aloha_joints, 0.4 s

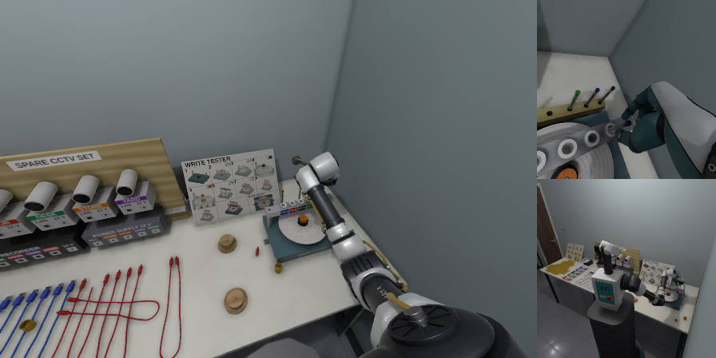R joints 25 30 89 -1 -88 50, 513 -505 205, 5 -2 -100, 55 -83 5, 7, tips 15 31 124, 16 62 125, 6 44 68, -10 41 61, -22 40 55. Torso joints 421. Base. Camera 71 -44 736, 70 -35 -62, -45 -89 0
[0.440, 0.529, 1.556, -0.020, -1.540, 0.875, 0.07, 0.015, 0.031, 0.124, 0.016, 0.062, 0.125, 0.006, 0.044, 0.068, -0.010, 0.041, 0.061, -0.022, 0.040, 0.055, 0.421, 0.000, 0.000, 0.000]

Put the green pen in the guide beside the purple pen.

[0.489, 0.540, 1.577, -0.003, -1.597, 0.839, 0.08, 0.015, 0.031, 0.124, 0.016, 0.063, 0.125, 0.006, 0.044, 0.073, -0.010, 0.041, 0.064, -0.021, 0.039, 0.059, 0.421, 0.000, 0.000, 0.000]
